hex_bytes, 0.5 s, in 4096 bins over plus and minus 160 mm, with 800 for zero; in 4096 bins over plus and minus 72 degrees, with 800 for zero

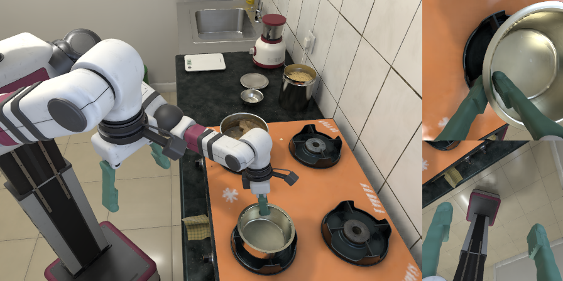R -123 419 331, 0 100 0, -63 0 -77, 100. L 145 737 485, 19 95 -24, -12 -22 -97, 2. Camera 834, 0 70 71, 100 0 0

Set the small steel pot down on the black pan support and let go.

7FB8038008008008000007F97FD80C8067FE801AD7
